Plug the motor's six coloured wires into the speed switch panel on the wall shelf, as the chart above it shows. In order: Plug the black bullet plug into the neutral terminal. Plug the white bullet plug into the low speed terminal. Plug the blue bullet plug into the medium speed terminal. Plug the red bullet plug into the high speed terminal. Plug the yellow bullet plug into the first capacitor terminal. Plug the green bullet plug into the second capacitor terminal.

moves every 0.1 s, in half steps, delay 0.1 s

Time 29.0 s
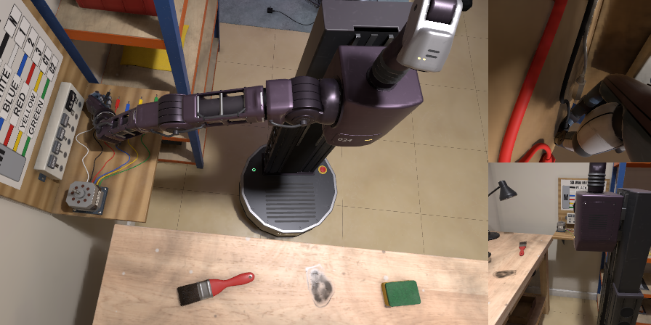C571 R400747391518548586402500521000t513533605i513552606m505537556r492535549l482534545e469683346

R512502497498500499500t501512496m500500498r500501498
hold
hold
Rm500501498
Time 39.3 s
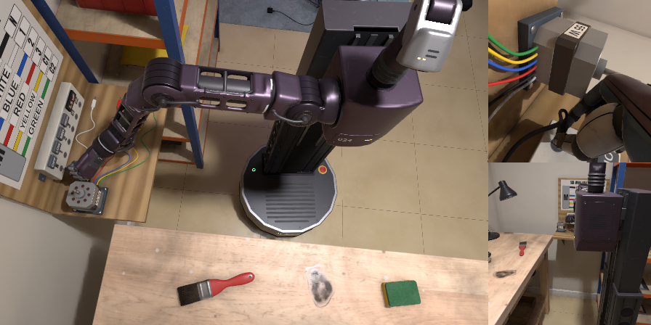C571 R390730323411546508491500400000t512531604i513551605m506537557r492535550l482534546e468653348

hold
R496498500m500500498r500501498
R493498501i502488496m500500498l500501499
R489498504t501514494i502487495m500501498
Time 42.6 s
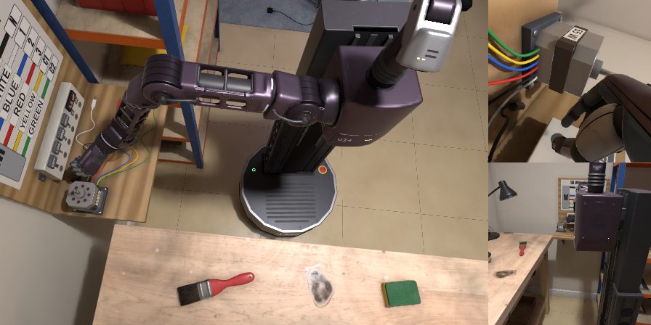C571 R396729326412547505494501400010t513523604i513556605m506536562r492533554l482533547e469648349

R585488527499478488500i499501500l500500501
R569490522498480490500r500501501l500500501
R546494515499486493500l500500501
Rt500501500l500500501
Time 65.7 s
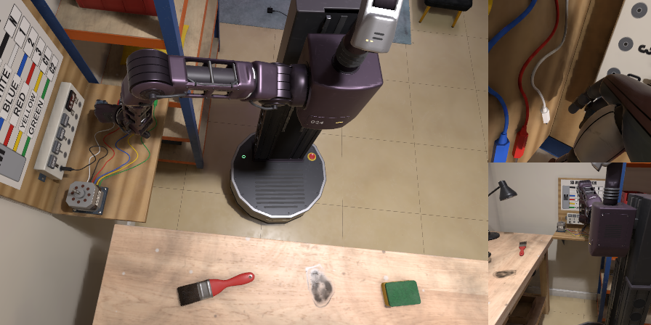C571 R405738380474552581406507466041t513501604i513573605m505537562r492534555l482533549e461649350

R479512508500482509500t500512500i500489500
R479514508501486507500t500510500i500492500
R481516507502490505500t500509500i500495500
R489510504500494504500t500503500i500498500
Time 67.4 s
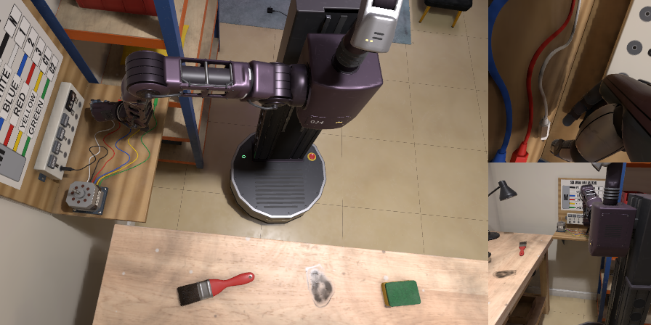C571 R398743382458549576413500451010t512523605i513555605m505537562r491534556l482533550e457656354

R502520501
R502516501
R502512501
hold
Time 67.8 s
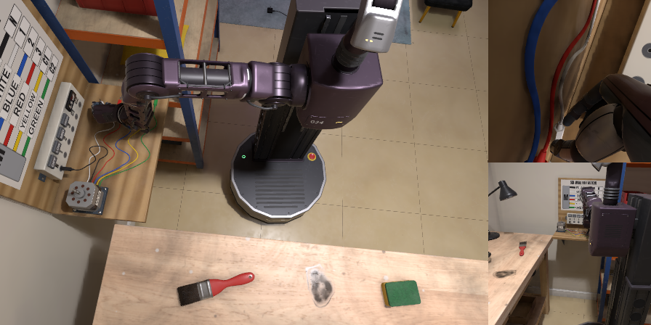C571 R398746382458549576413501452010t512523605i513555605m505537562r491534556l482533550e456659355

R503502499
hold
hold
R504500497t501506500i501494500
hold
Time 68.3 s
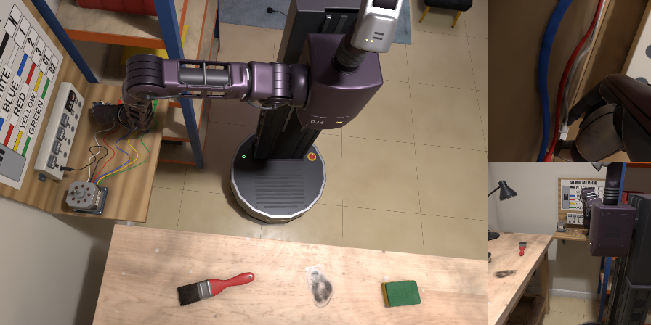C571 R398747382458549576413501451010t512524605i512555606m505537562r491534556l482533550e456660355

Ri501493500
R503502499t500506500i501492500
Rt500505500i501492500
R503504499t500502499i501494498
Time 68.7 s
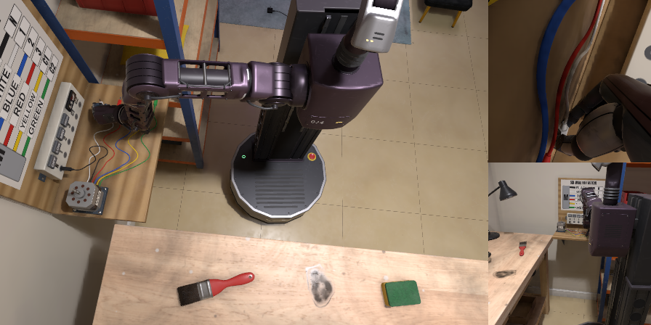C571 R398747382458549576413501451002t512529605i513551607m505537562r491534556l482533550e456660355

Rt501506498i502491497m500500499r500500498l500500499
Rm500500497l500500498
Rt501508498i502490497r500500497
Rm500500497l501500498
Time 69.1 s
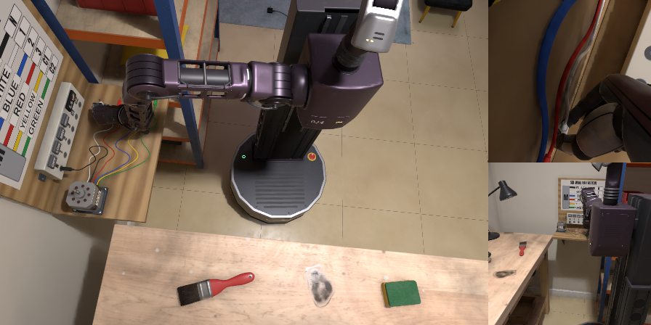C571 R398747382458549576413500451001t512530605i513550607m505537560r491534554l482533548e456660355

hold
Ri502489497m500500498r500501498l500501498
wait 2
R508504502t501511497i502485496m500500499r500501499
R512502503t502513496i503483495m500500498r500501498l501500498
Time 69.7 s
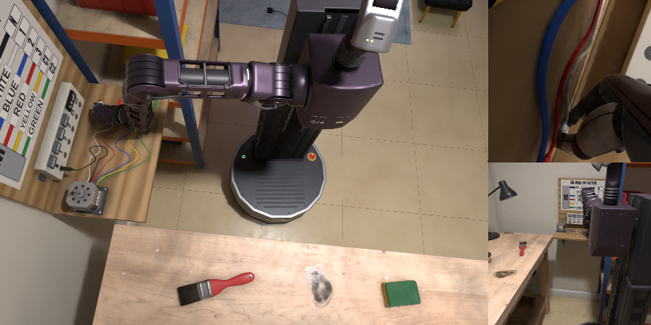C571 R398747382458549576413500451001t512530605i513551607m505537557r491535551l482534546e456660355

R513502506i503482494m500500497
R511502505t502512496i503483494r500500498
R509502504m500500498r500501498l500501499
Rm500501498l500501499
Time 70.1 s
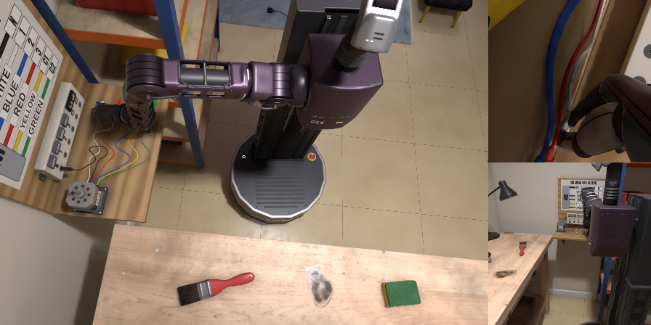C571 R399747383458549576413500451000t513532605i513548607m506537555r492535549l482534544e456660355

Rr500501498
hold
hold
R508492502t501512496i503485495
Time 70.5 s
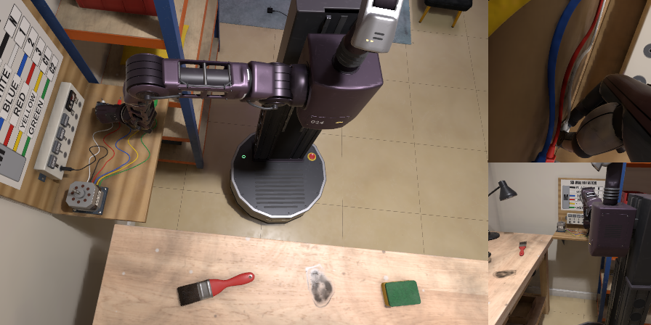C571 R399747383458549576413501451000t513531605i513548607m506538553r492536547l482535543e456659355

R513480500
R519462489500496500500t501510497i502487496
R522448473503488499500t501507498i500490497m500500501r500500501
R519446445505470498500m500499502r500499502l500499501e522448477
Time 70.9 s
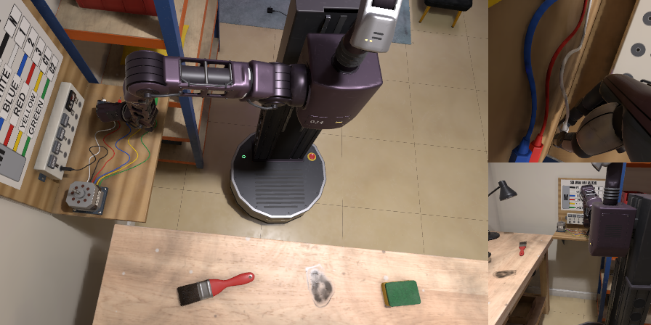C571 R402741381455549575414501448000t513530605i514549607m506538553r492536547l482535543e459653353

R515452421506456496500i501491497m500499503l500499502e523454475
R510462405507446494500r500499502
R505468401510444494500t500509497i501490497
R502474402510444494500
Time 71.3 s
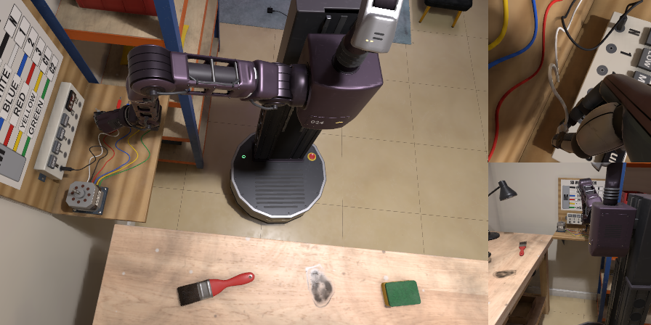C571 R404733365437548561433506426000t513530605i514548607m505537556r492535549l482534545e462645350

R500478402507444494500t501510497i502489497
R497482403507442494500t501511497i502488496m500500499r500501499l500500499e509484500
R492488405507444494500e504492500
R480500415509450495500
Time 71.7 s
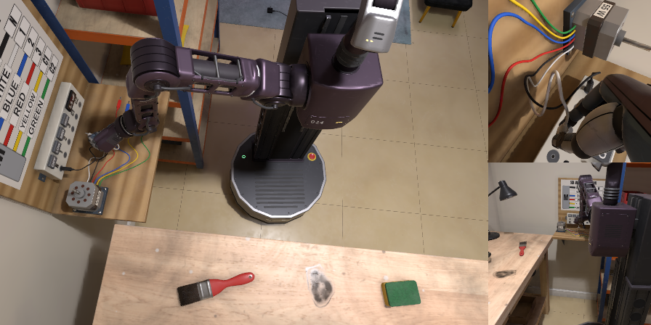C571 R402729343418548533470514406000t513529605i513548607m506537555r492536549l482534544e465640349

R470510428506458496500m500501499r500500499
R466510460504474497500
R467506485501488498500
R481502498t500510497
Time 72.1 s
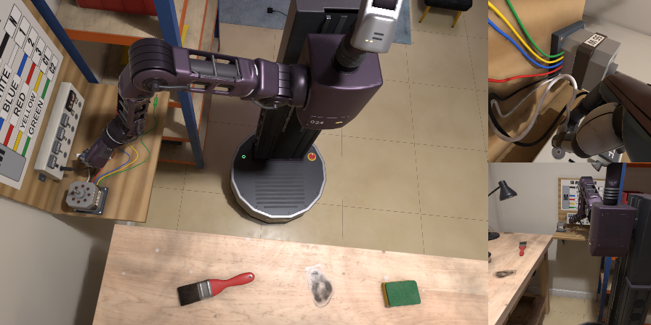C571 R396731333415549518490518402001t513530605i513548606m506538554r492536548l482534544e463642351

Rt500508498i502491498m500499501r500500501
Rm500499502l501500501
Rr500499502
Rt500509498i501490497
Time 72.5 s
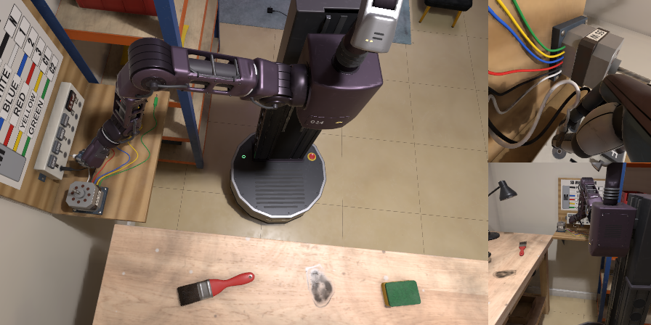C571 R395731333414549517490518402001t513529606i514547607m506537556r492535550l482534545e463644352

hold
hold
R498498499499500506500
R492496498500502513500
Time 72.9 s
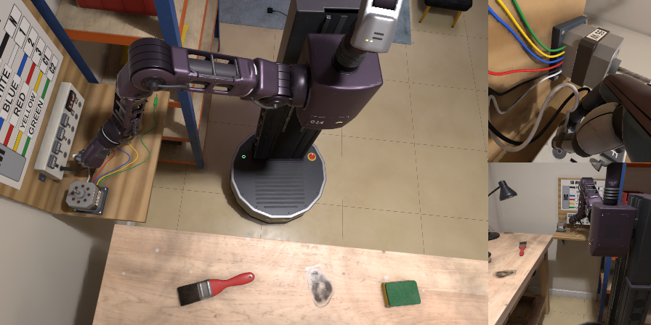C571 R394731333414548517490517402001t513529606i514547607m506537556r492535550l482534545e462644352

R489498499501502512500
R491498500
R493498501
R494498499
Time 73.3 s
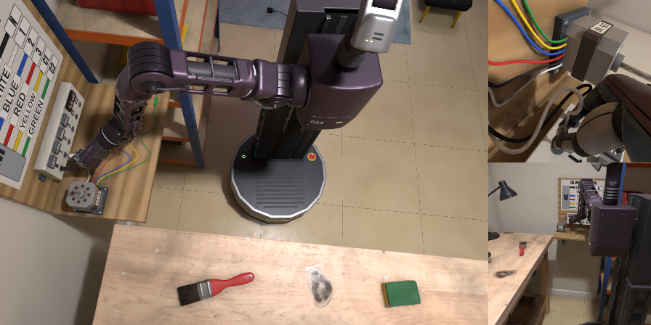C571 R392731333412543518489517402001t513529606i514547607m506537556r492535550l482534545e462646352

R498498499
R500498500
hold
hold
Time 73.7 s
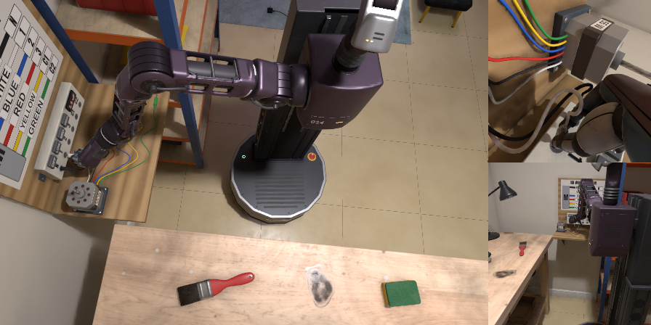C571 R391731333412543518489517402001t513529606i514547607m506537556r492535550l482534545e462646352

hold
Rt501515495i502485495m500500501l500500501
R498500499t502523491i504478490
Rt503532485i506469484m500500499r500501499l500500499
R495498502t504535482i507466480m500500498r500501498
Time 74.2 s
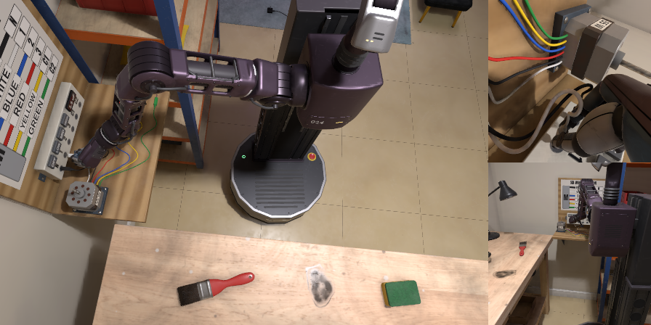C571 R391731333412543518489517402000t513529606i513546606m505537557r492535551l482534546e462646352

R492498503t505536481i508465479
R489498504m500500498r500500498l500501498e497506496
R485498504t505536481r499501498
R485498504m500501498
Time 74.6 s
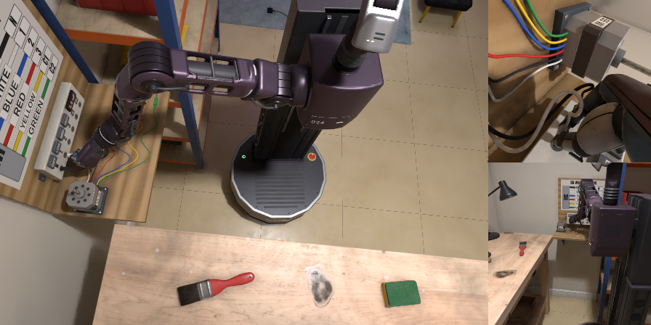C571 R390730333412543518489517402000t512530605i514546606m506537555r492535549l482534544e461646352

R483498503
R480498504
R478498505
R476498504
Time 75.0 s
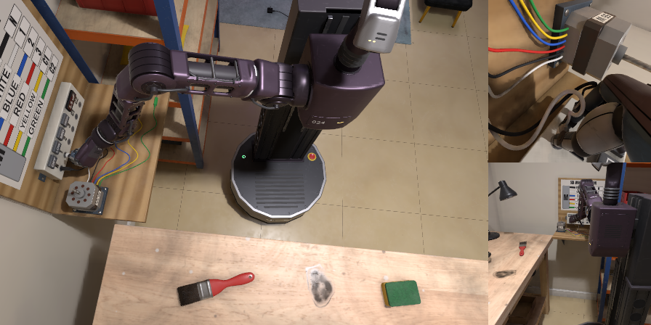C571 R389730333412544518489517402000t513530605i514546606m506538553r491536547l482535543e461647352

R480500504
R482498505
hold
hold
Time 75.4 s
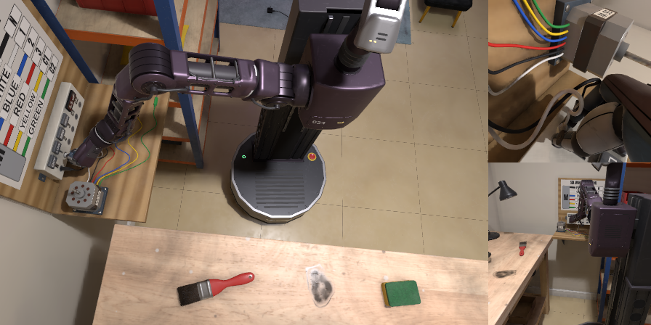C571 R388730333412544518489517402000t514530605i514547606m506538553r491536547l482535543e461648352

R491498505
R498498504
R503498504
R507498503
hold
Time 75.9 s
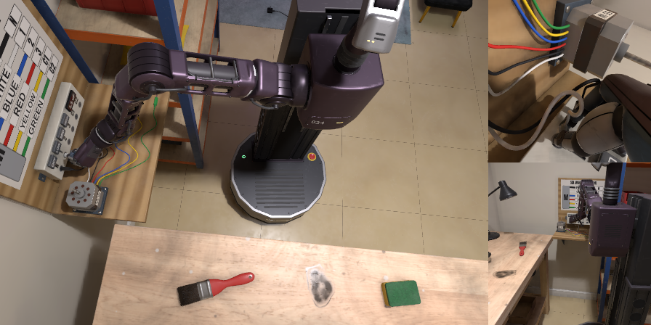C571 R388731333412544518489517402000t513531605i513547606m506538553r491536547l482535543e461647352

R505496503
hold
hold
hold
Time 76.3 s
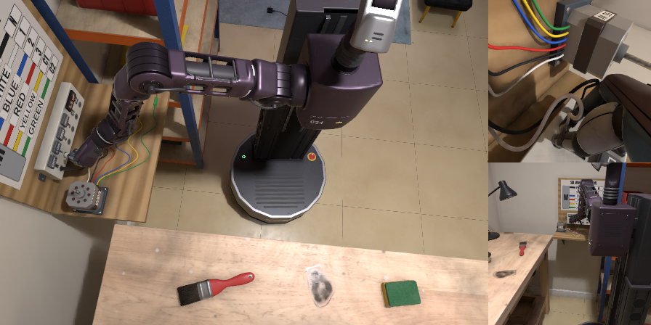C571 R389731333412543518489517402000t512531605i513547606m506538553r491536547l482535543e461646352

Rt504532484i507468482
R503498504t502517492i503483492m500499504r500500502l501498502
R504498502t501499498i500501498m500498507r501497505l501498504
R506496501t500493499i498508499m500500506r500498504l501498506
R518492500t501491500i497508499m500500505l500499505
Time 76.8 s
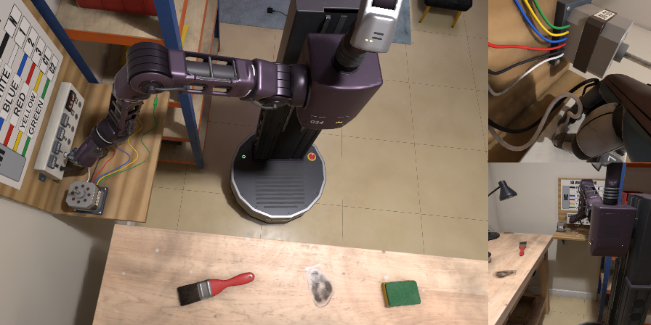C571 R389730334412543518489517402000t512530604i515549606m506536558r492534550l482533546e461646352

R529482498t501492500i498507499m500500504r500500502
R548472501500508500500t500497500i499503499m500500502e523466480
R559466506499518502500i499500500m500500501r500500502e532456471
R559472519496536503500t500501500r500500502e531462462
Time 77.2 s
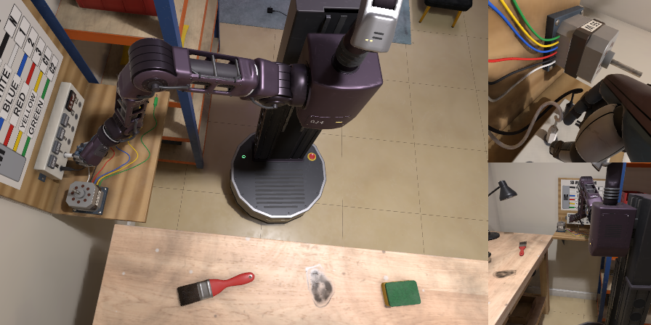C571 R397726334413543523483517403012t513522604i512556605m506537562r492534553l482532549e466640349

R551482533494552504500e527474457
R538492542494562504500i500499500r500500502e520490452
R528498544494564504500e517500455
R524502547494566504500
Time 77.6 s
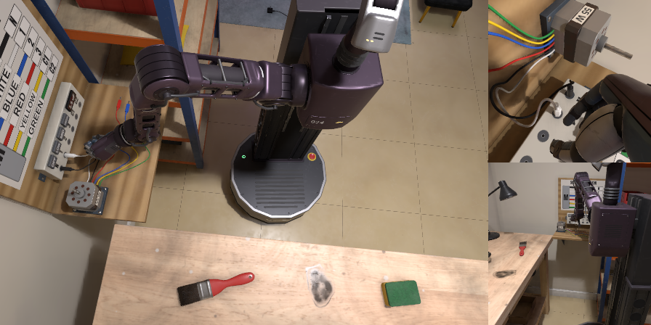C571 R405723343426543552447512416010t513523604i512555605m506536562r492534555l482532550e470636340

R523504549494564504500
R523506551494564504500
R519510553494564504500
R518514555493566506500e495526478
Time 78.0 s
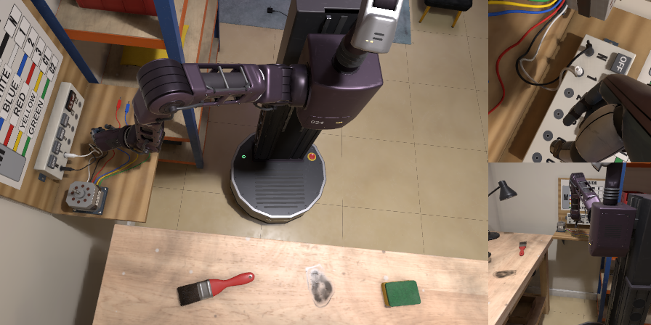C571 R410724352450544575419507442010t513523604i512555605m506536562r492534556l482532550e471637336

R517518557493564506500e489530486
R516522560494564504500e481534498
R515528567494564504500
R514544573494556504500
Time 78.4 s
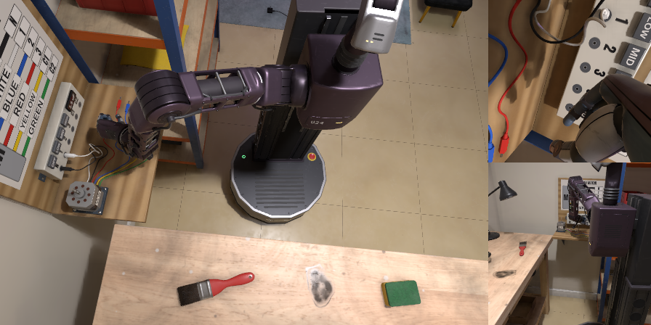C571 R414729365485547587402503482010t513523604i512555605m506536562r492534556l482532550e469642333

R513556575496546505500
R511556565497530501500
R508546544
R505528522
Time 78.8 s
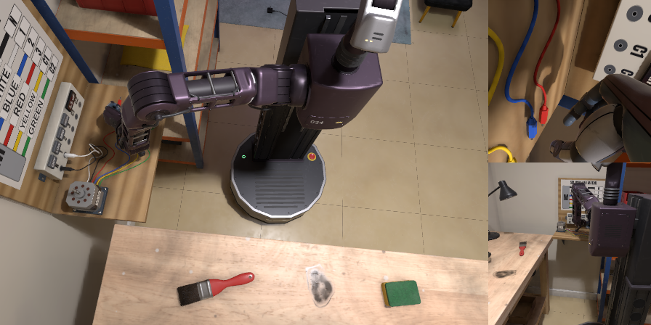C571 R417740379510549587401501510010t513523604i512555605m506536562r492534556l482532550e461654340

hold
hold
R503498499
hold
R502504501499500502500
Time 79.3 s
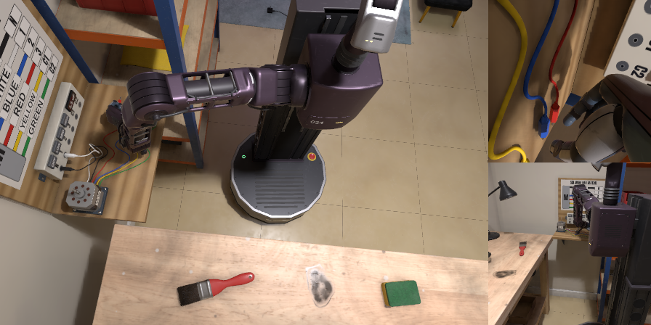C571 R417742380509549587400501510010t513523604i512555605m506536562r492534556l482532550e461655340

R501512503
R501518503
R500520500
R501518498
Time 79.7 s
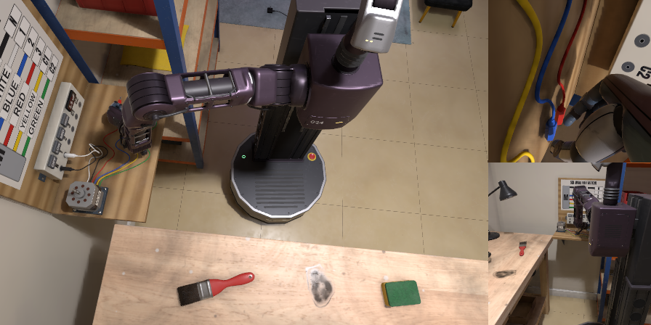C571 R417744380509549587400501510010t513523604i512555605m506536562r492534556l482532550e460657341

R503516499
R502510501
R502504501
hold
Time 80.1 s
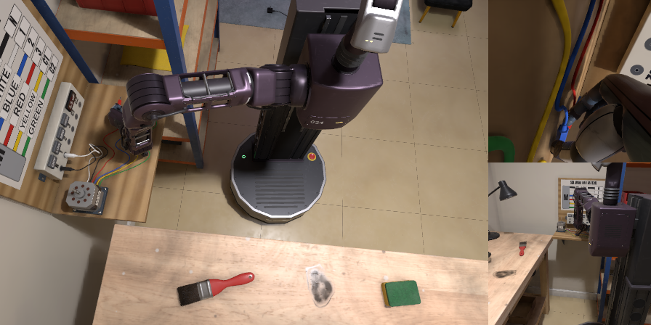C571 R417747380509549587400501510010t512523604i512555605m506536562r492534556l482532550e459660343

hold
R501500498t501504500i501495500
R502500496
hold
R504502497t500504500i501494500
Rt500504500i501493500
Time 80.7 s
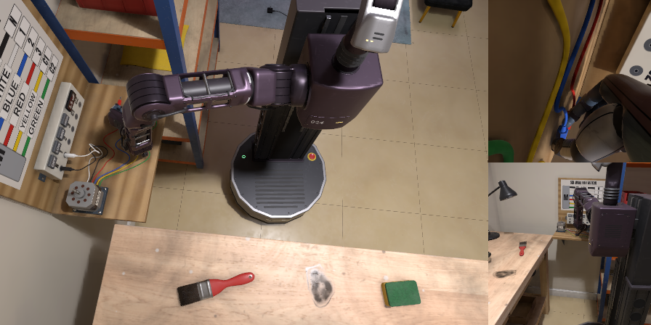C571 R417747380509549587400500510006t512526604i513553606m506536562r492534556l482532550e459660343

R503504499t500504500i501493499
R503504499500500500500t500504500i501490499
Rt500501499i501492498
Rt501504499i502489497m500500499r500500498l500501499
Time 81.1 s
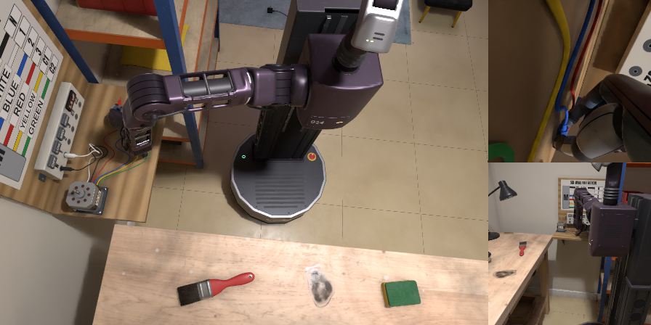C571 R417747380508549587400500510002t512529605i513551607m506536562r492534556l482532550e459661343

Ri502490497m500500497l501501498
R504504500t501506499i502489497r500500497
Rm500500497l500500498
Rm500500497r500500498l500500498
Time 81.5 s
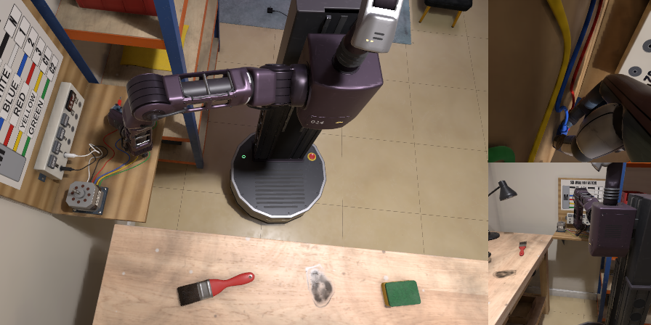C571 R416747380508549587400500510002t512529605i513550607m506537559r492534553l483533548e459661343

Rr500500498
hold
R506504501t501510497i502485495m500500499r500501498l500501499
R509502500t502512496i503483494m500500498l500501498
R513502500r500500498
R516502499i503483494m500500498r500500498l500501498e503496493
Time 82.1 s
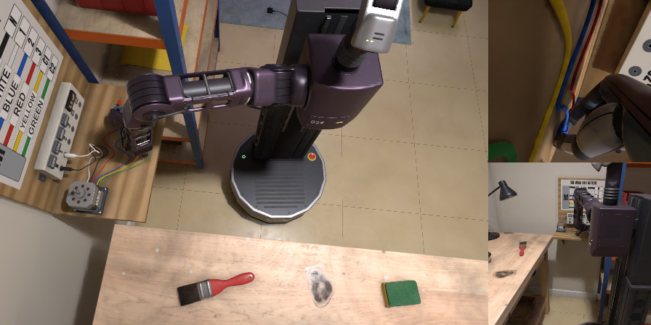C571 R417747380508549587400500509000t513531604i513549607m506537556r492535550l482534545e459660342

Rt501511496i503483494m500500498
R509502500
Rm500501498r500501499l500500499
R504502500
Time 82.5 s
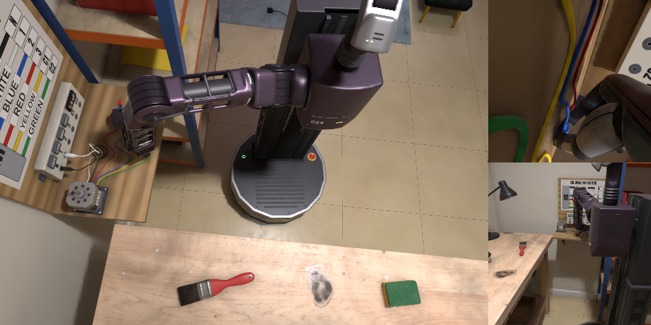C571 R418747380508549587400500509000t513531604i513549607m506537554r492535548l482535543e459660341

hold
R504500500
R504490500t501509497i503485495r499501499
R503478499500498500500
R500460491501488498500t500508498i501489497
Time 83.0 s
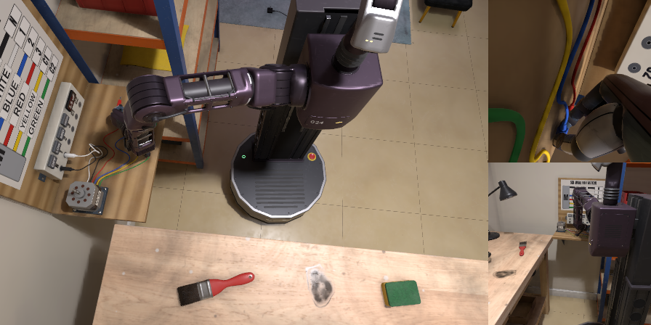C571 R419746380508549587400500510001t513529604i514548607m506538553r491536547l482535543e459659341

R498450481502478496500t500505499i500492498m500500501r500500501l501500501
R494452471504464495500m500499503r500499502l501499502
R491462463505452494500t500507498i501493498r500499503
R489472457506446492500m500499503l500499502
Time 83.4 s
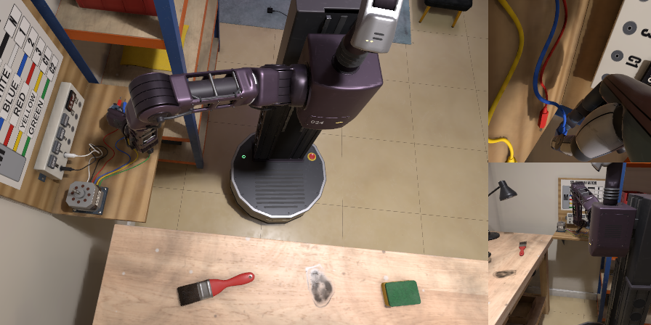C571 R417737375493547588400503491002t513527605i513547606m506537554r491535549l482534544e463651337

R490478455506444492500e518474486
R489482457506444492500e512480493
R488482459506444492500i501494498
R488484459506444492500t500510497i501493498
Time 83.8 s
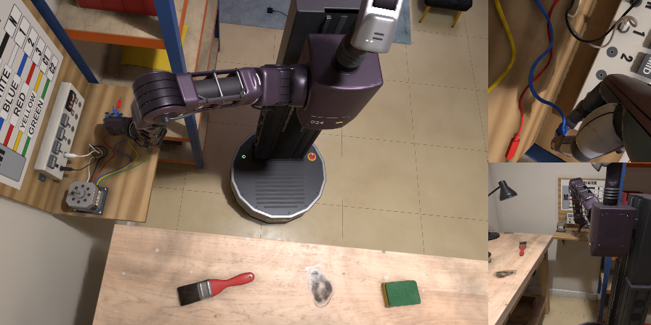C571 R413733365459545580414511450002t513527605i514546606m506536557r491535550l482534545e468644335

R488484459505444494500m500501499r500500499
R488486461505444494500t500512497l501501499
R486486460504444491500m500501498e500484522
R484486459504442491500r500500499e500486524
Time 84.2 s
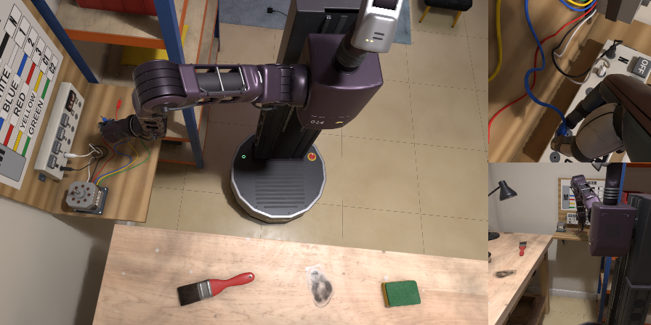C571 R409730357434545560440517422002t513527605i514546606m506537555r491535549l482534545e468640339

R483488461506444492500l500500499
R480492462506444492500
R476498462506444492500
R468506465505446494500e481512540
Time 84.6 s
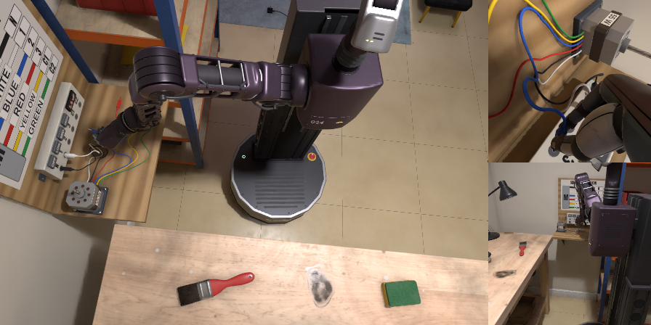C571 R405728349420547537470523407002t513527605i514546606m506538555r491535549l482534544e468638343

R462512469505450494500e477524535
R462510482503468495500e481524526
R468506494501486498500
R483500499500496500500
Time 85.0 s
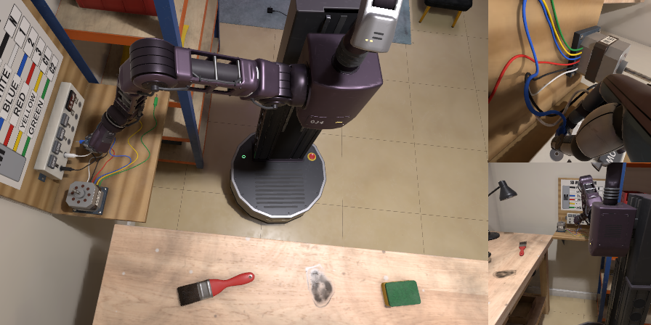C571 R397730344415550515498526403002t513527605i513546606m506538555r491535549l482534544e464641350

R494498499t500510497i501491497
Rt500509498m500499501r500500501l500500501
Ri501492498m500499502
Rl501500502
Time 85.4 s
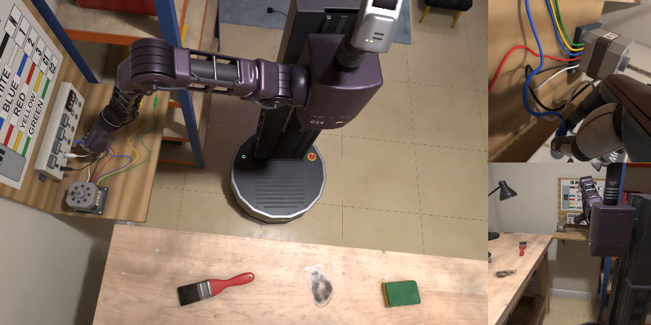C571 R395731344414550514499526403002t513526606i514544606m506537555r491535549l482534544e463642351

Ri501493498r500500501
hold
R504498497
R502500492500512509500
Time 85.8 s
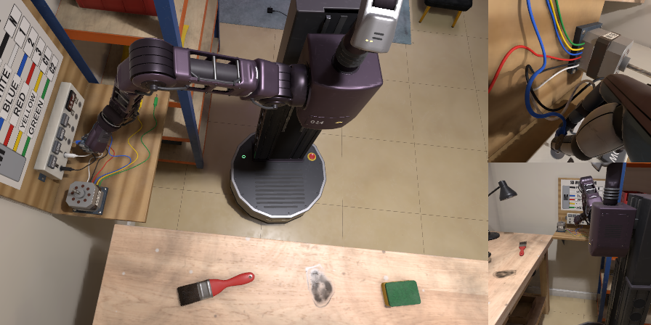C571 R395731343414550514499526403002t513527606i514545606m506537556r491535550l482534546e463642351

R500502487501524516500
R499502488502522514500
R498500495
R496498500
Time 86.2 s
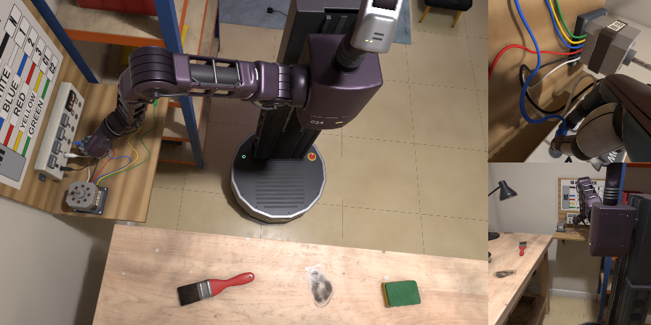C571 R395731342413543525485526405002t513527606i514545606m506537556r491535550l482534546e464643348

R492500503
R493500501
R494498499
hold
